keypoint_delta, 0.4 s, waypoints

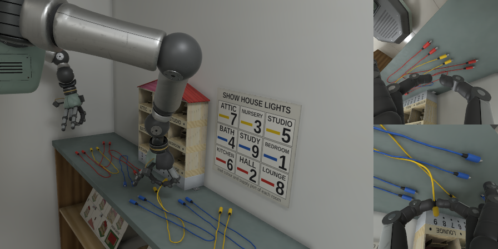R -63 483 1043, 7 96 25, -93 -3 35, 3, tips 0 -13 128, 23 91 138, 0 8 130, -23 91 139. L -476 409 1505, 25 97 -5, 17 0 99, 12, tips 0 16 129, 23 -103 129, 0 -14 130, -23 -103 129. Base. Camera 542, 1 25 97, 100 -4 0

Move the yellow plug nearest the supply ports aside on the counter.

R479500465521500473543500487t500502499i500499501m500497498r500499500 L500500500501500505499500496t500500500i500500500m500500500r500500500 B500500500
